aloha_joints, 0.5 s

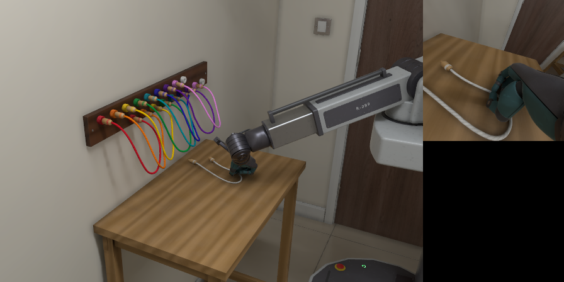R joints -33 70 130 -38 -90 154, 584 183 -1, 36 -11 -93, -29 -96 0, 0, tips 18 39 104, 21 52 102, 7 35 85, -8 31 77, -18 32 69. Torso joints 703. Base. Camera 92 1529 784, 37 -83 -42, -91 -41 1
[-0.578, 1.230, 0.130, -0.664, -1.577, 2.695, 0.00, 0.018, 0.039, 0.104, 0.021, 0.052, 0.102, 0.007, 0.035, 0.085, -0.008, 0.031, 0.077, -0.018, 0.032, 0.069, 0.703, 0.000, 0.000, 0.000]

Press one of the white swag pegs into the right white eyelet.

[-0.691, 1.198, 0.062, -0.622, -1.615, 2.799, 0.00, 0.019, 0.046, 0.100, 0.022, 0.045, 0.098, 0.007, 0.033, 0.078, -0.008, 0.029, 0.070, -0.016, 0.030, 0.061, 0.703, 0.000, 0.000, 0.000]
